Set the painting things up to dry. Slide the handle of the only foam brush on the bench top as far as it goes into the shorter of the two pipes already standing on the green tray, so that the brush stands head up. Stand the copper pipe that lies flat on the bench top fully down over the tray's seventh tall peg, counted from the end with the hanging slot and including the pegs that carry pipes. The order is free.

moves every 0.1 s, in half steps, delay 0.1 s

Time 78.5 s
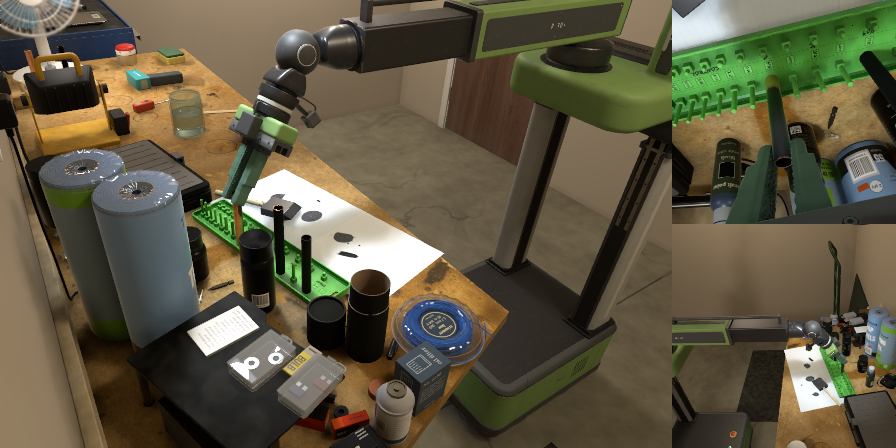C535 R461614432460582459571500430015e509559471

R498504499501500498517
hold
R498502499
hold
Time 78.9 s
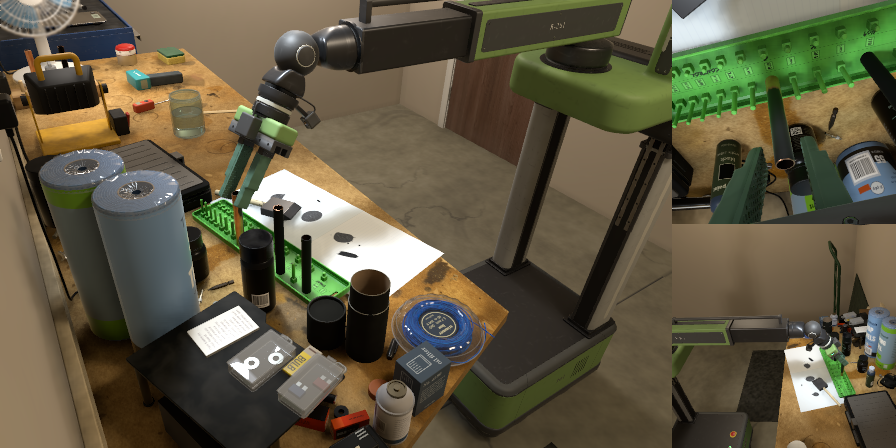C535 R461615432461583460571500430032e509560471

hold
R513500516500504500500
R529500535500508500500
R545496561499518502500
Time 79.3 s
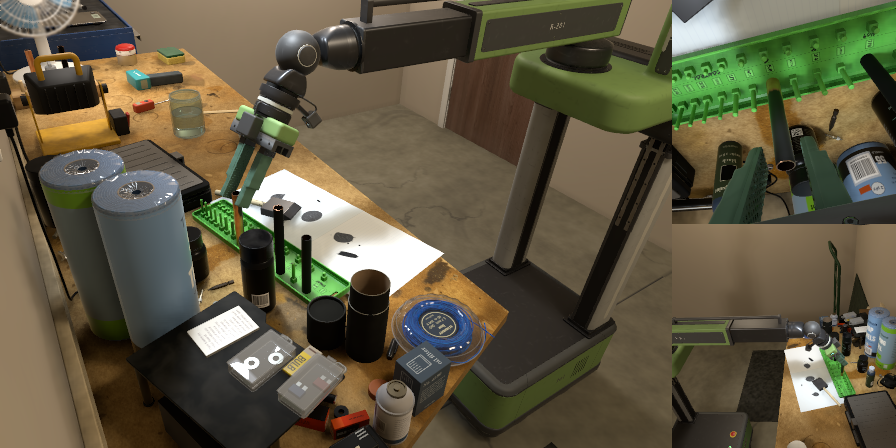C535 R462615433460583460570500429032e510560472

R549494577499530504500
R542490579496538505500
R529488574495542507500
R516486562494544509500
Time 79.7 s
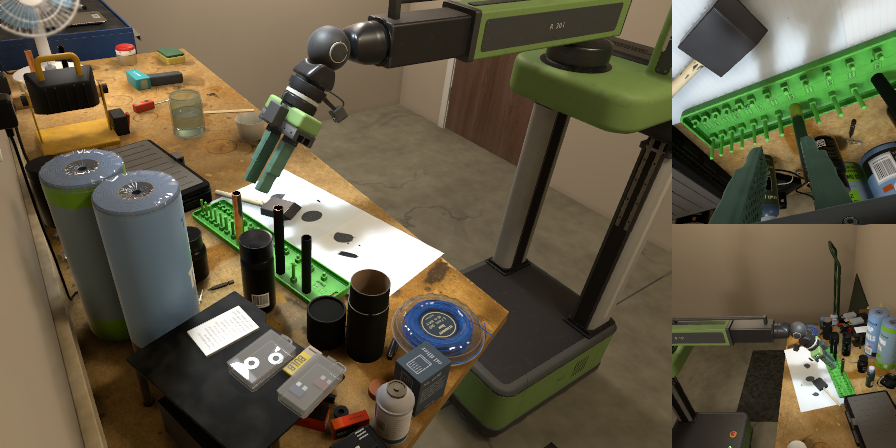C535 R470614446452581466557500418032e522560480

R507484554496544509500
R499484547498546510500
R494486543498546510503
R491486539499546508500
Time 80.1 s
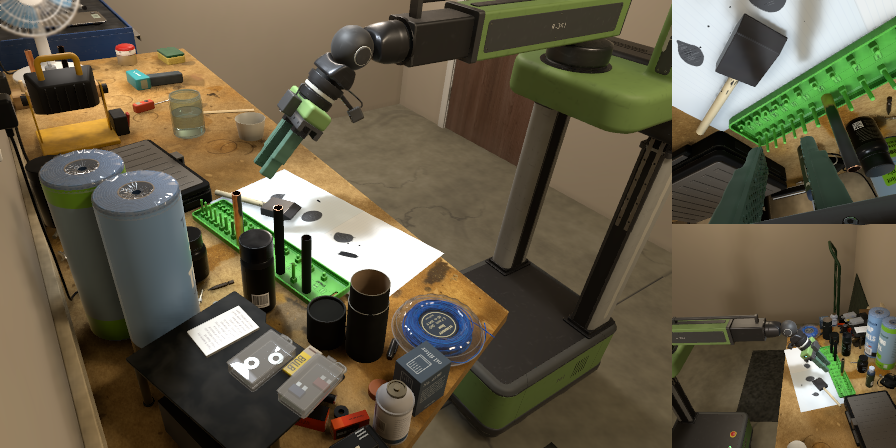C535 R471611455440577479533500406032e532560482

R489486534499544508500
R488486530499544508500
R487488527499544508504
R488490525502546507500
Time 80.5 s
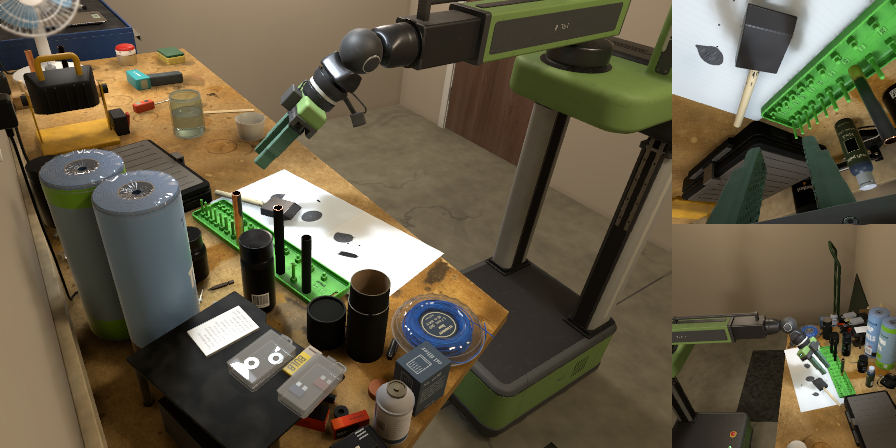C535 R469609461433574495507500400039e535559479

R487490523502546505500
R487492521502546505500
R488494519500546504500
R492496516501540503500
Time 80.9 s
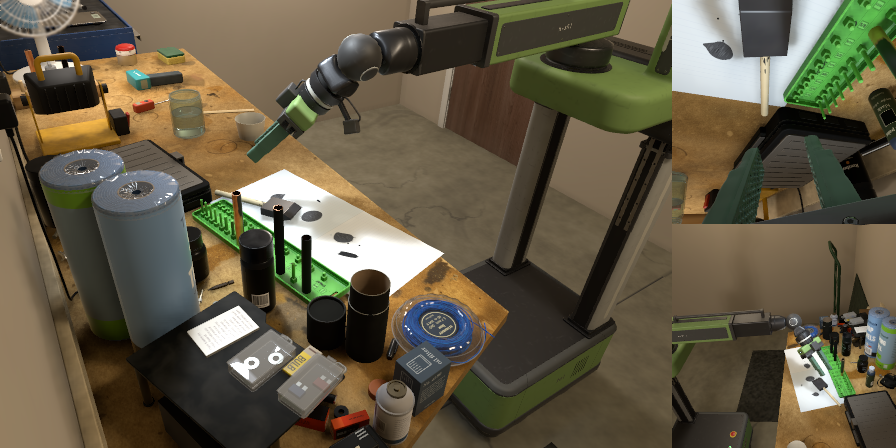C535 R467608465432572515479501402039e533560471

R494496510502532501500
R495498507500520500500
hold
hold
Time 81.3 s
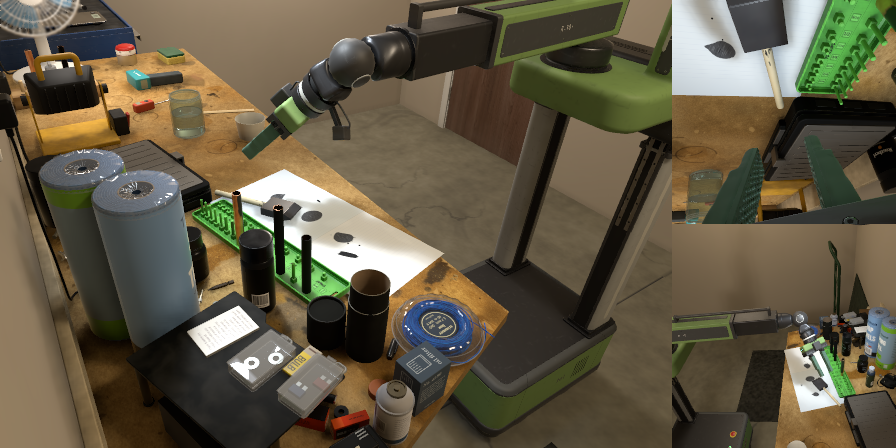C535 R466607467435571527462500407039e530559464

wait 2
R500506500e500506500
R500520500e500520500
R500538500e500536500
R500556500e497548501
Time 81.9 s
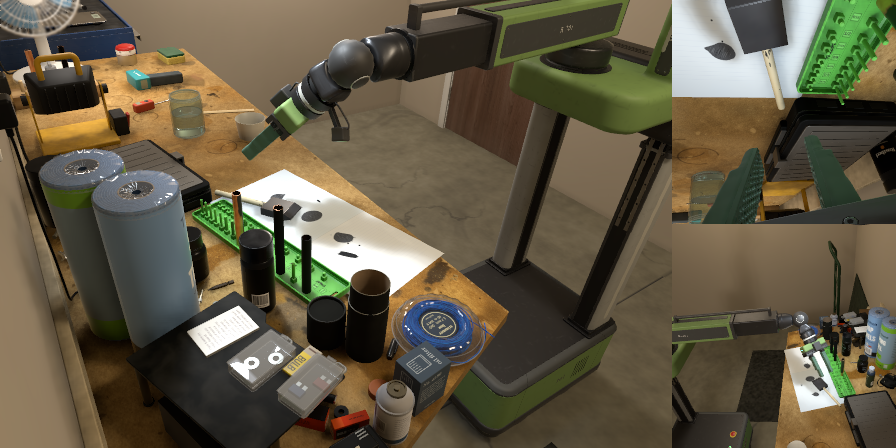C535 R466608467435571527462500408039e529560464

R500568500e493554502
R500566500e495556502
R500564500501500503500e497556501
R500562500e498556499
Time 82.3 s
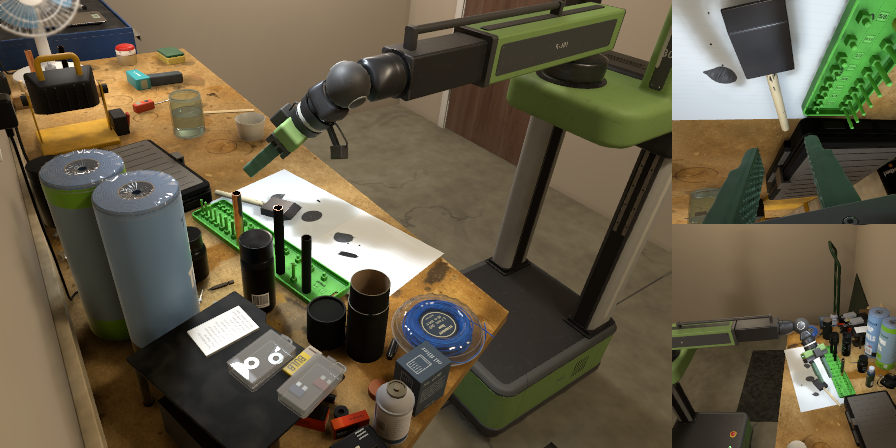C535 R466618467436572527462500408039e529570464

R500560500e500556500
R500550500e505556498
R500534500e505542498
hold
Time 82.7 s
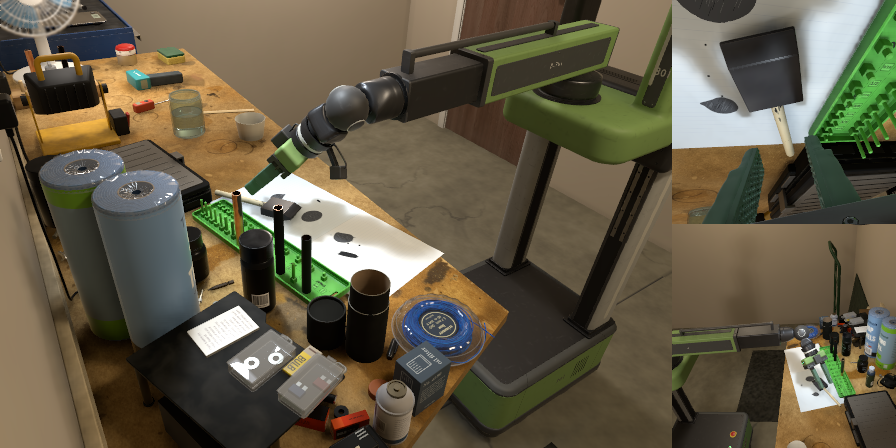C535 R466628467436572527462500408039e529580464

hold
hold
R500500500
R498506499499500497500
R496512500497502492500
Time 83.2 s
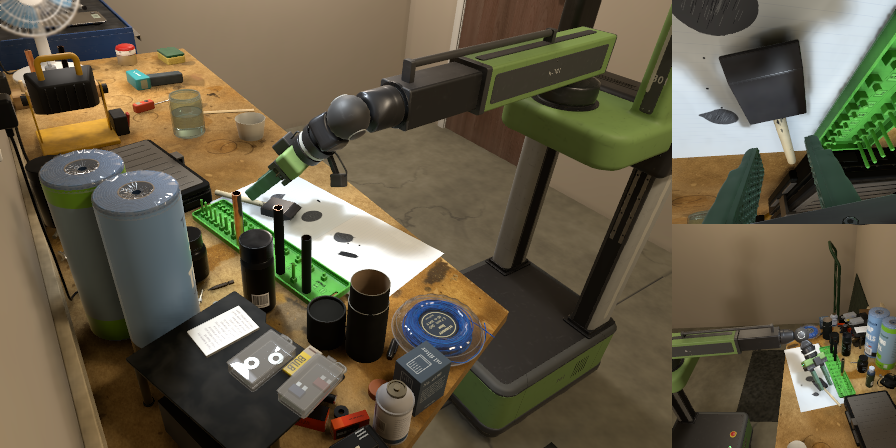C535 R466630467435571527462500408039e529582464

R491520501495504490500
R491524501492504486492
R491526501493504484500
R493526502493502484489
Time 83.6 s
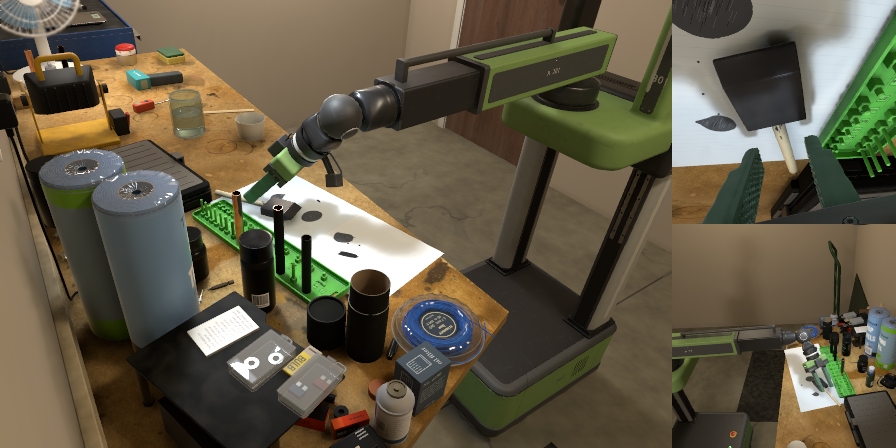C535 R465633467439575526460500408039e526582464

R496522500495500485500
R497518501494500489500
hold
hold
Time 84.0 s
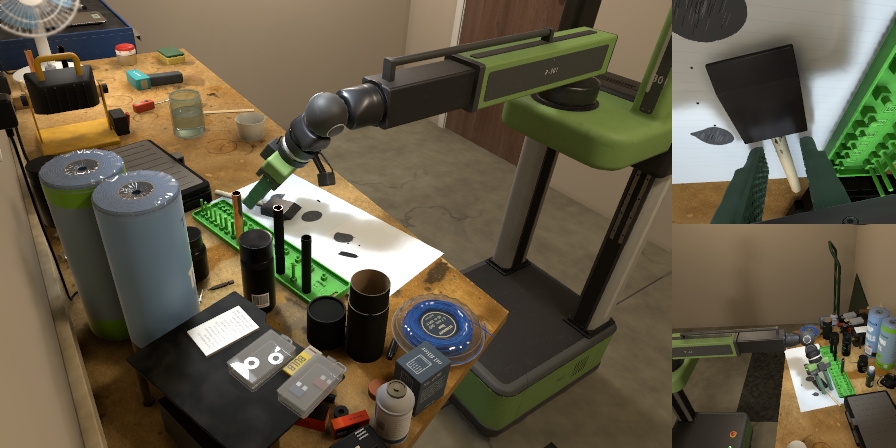C535 R464636467446581524460500408028e520582465

R500502500501500498500
R500500500501500498472
hold
R500500500
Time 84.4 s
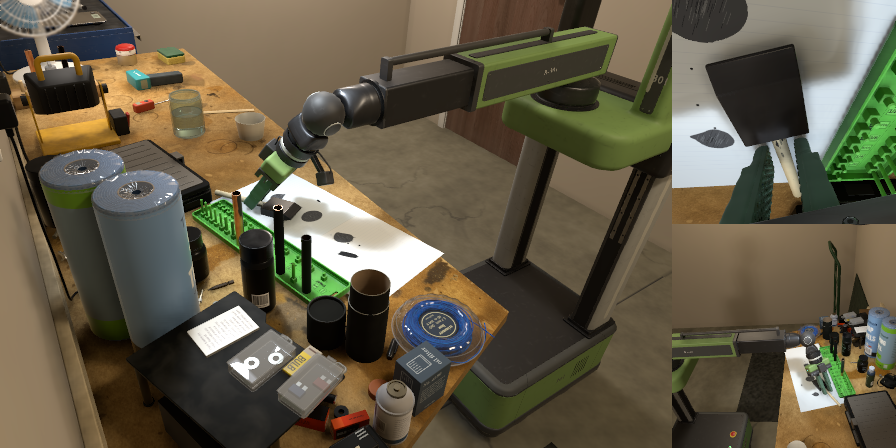C535 R464637467448582523460500409014e520582466

hold
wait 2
R500496500
R500486500e500486500
R500468500e500470500
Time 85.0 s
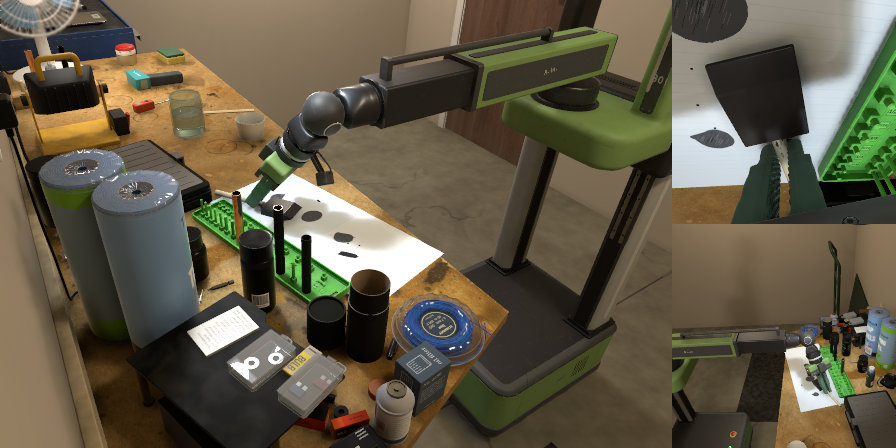C535 R464637467448582523460500409010e520582466

R500452500e503456499
R500436500e507446498
R500428500e510444497
R500430500e508444497
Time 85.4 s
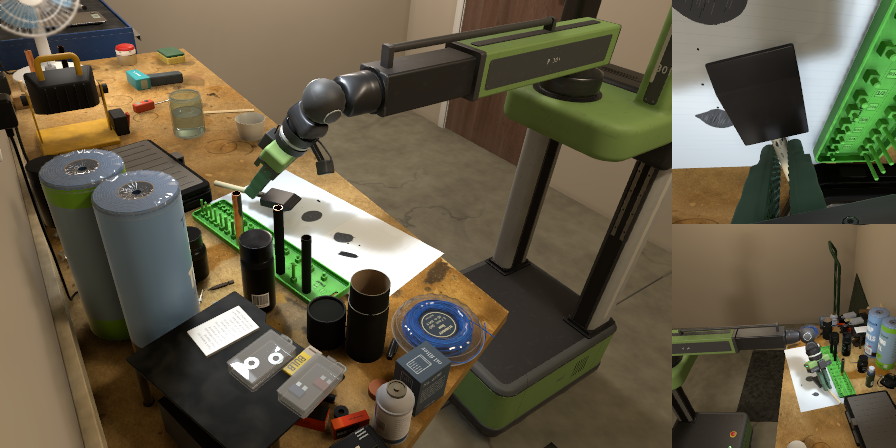C535 R464630467448582524460500409010e520575466

R498434499e504444500
R498438499e500444500
R500436500e502444501
R499438502e502444501
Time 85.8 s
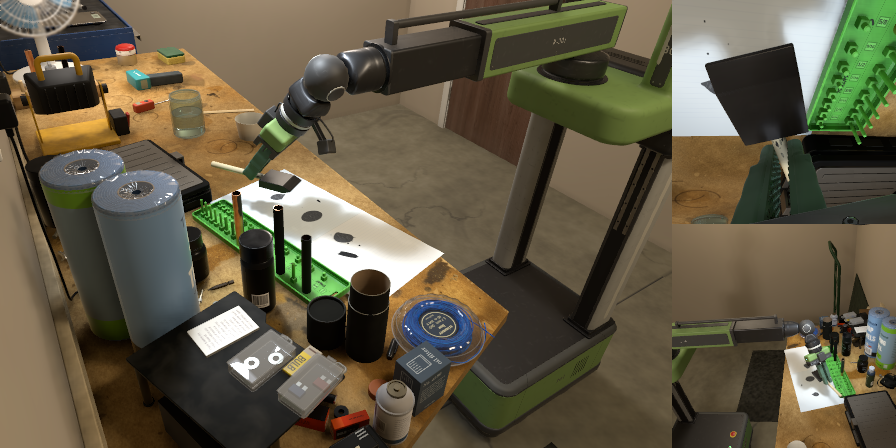C535 R464620467446581524460500409010e520565465

R499444502e497444503
R500458500e494454504
Re497474503
hold
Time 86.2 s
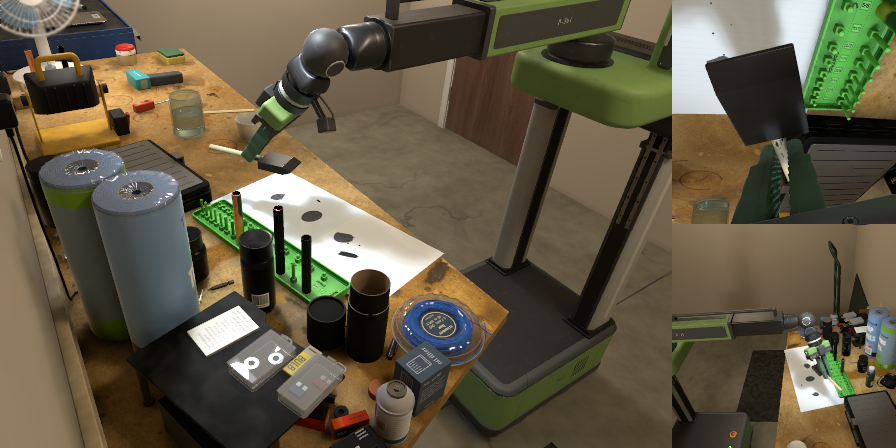C535 R464610468447582524460500409010e520556466

R500500500
hold
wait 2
R514500482491504505500
R527498463484506509500
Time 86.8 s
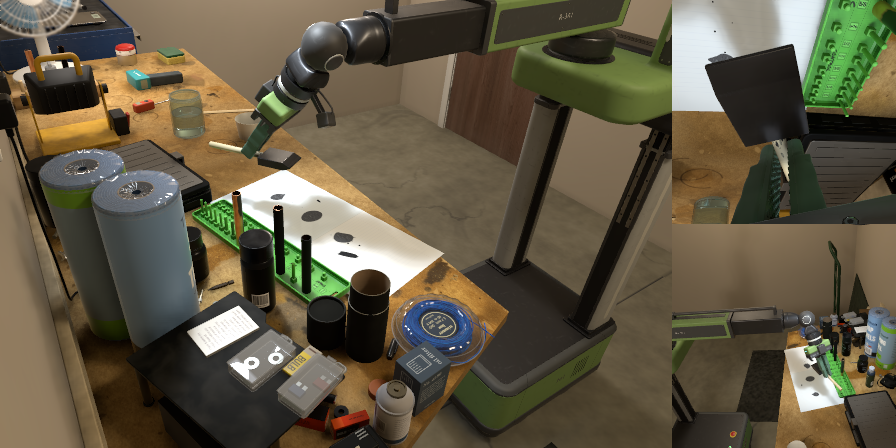C535 R464609468448582523460500409010e519554466

R547496441471508512500
R558494428464510514500
R563490422458512514500
R564488420456512513500
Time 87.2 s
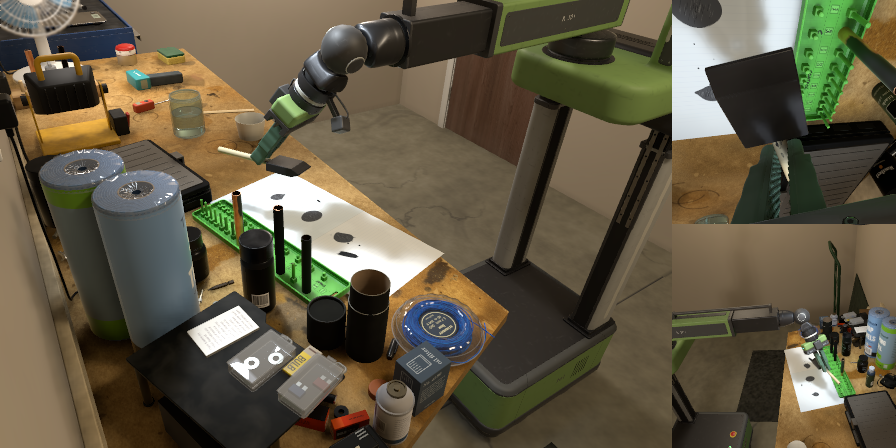C535 R470609459443581514456485412010e529555464

R563488422454510512500
R562486425455510510500
R561486427454510508500
R559482431453508505500
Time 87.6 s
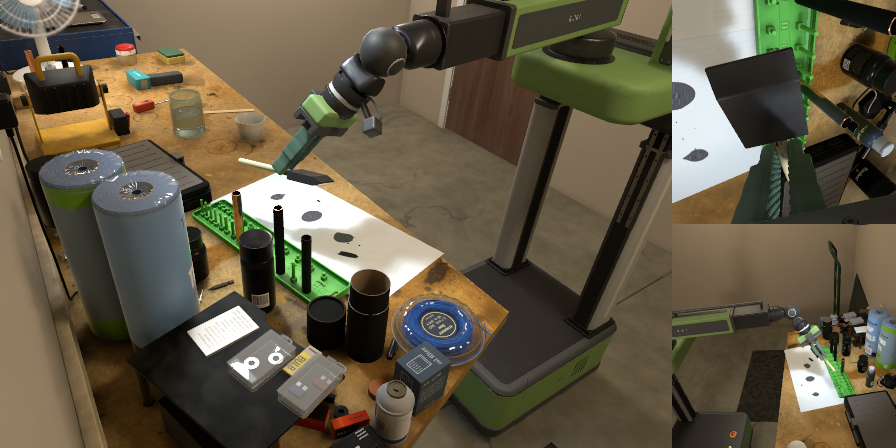C535 R482607445438578497452459422010e542555463

R558480435452506502500
R556478438452506501500
R555478442454506497500
R554478444453504494500
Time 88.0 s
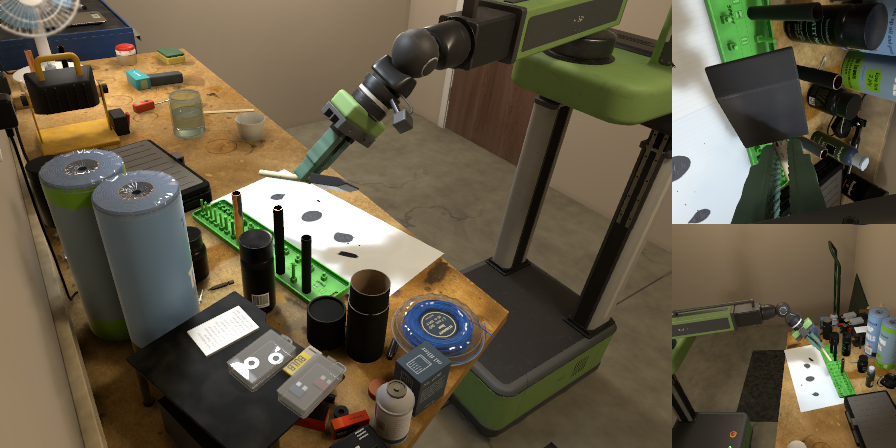C535 R492604434435573479450438439010e553555465

R552476450454502492500
R550474455455502489500
R547474456456500487500
R544474459455500484500
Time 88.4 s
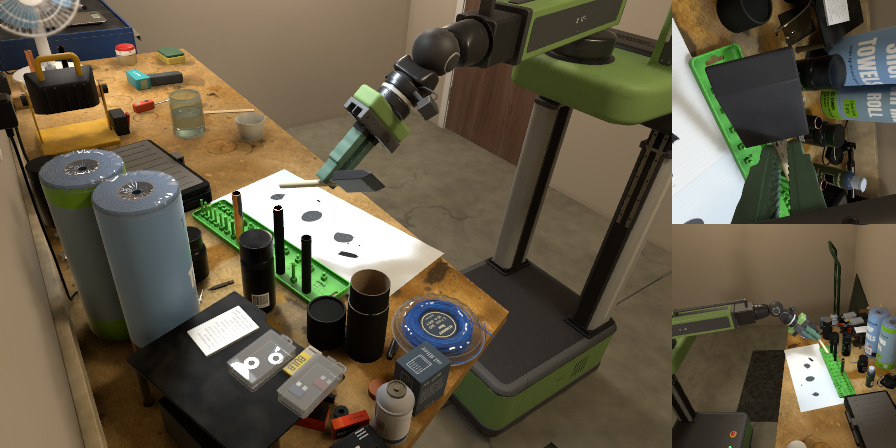C535 R501600425437568461446426460010e561555468

R543476463455498482500
R539476466457498479500
R536476469460498476500
R533476470461496474500
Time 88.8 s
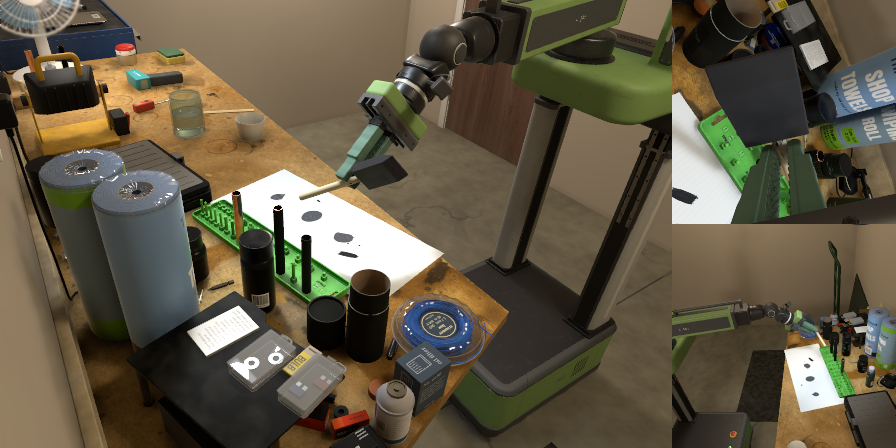C535 R509596418444561444438425479010e564555473

R531476471462496470500
R528476472465494469500
R525478473468494468500
R521478474470494467500
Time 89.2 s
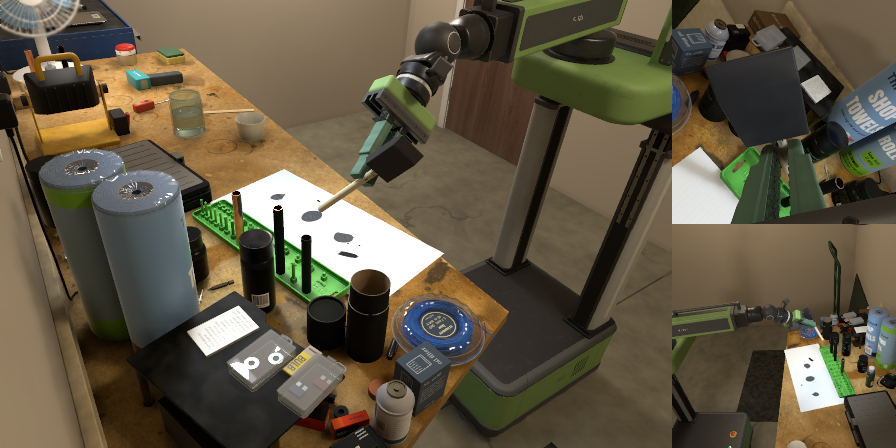C535 R514592413455556430426433494010e563555476

R517482479476494469500
R511486483482496476500
R506492490489498485500
hold
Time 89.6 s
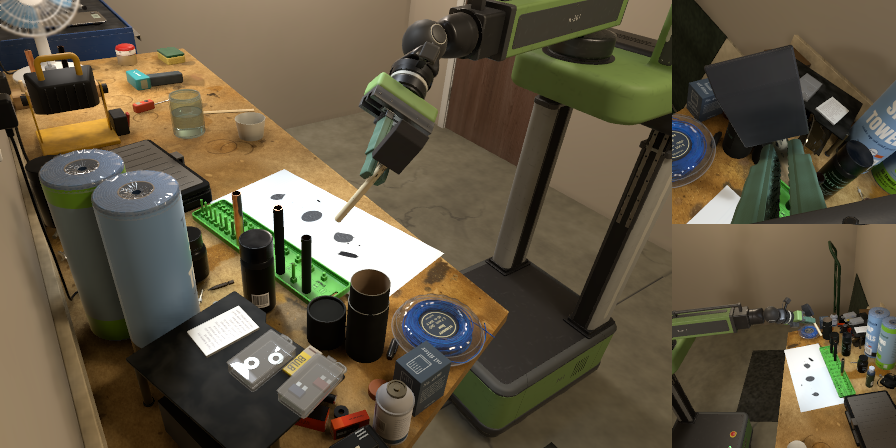C535 R517589409468551420415448501010e558555478

hold
hold
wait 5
R483500495
R464500488
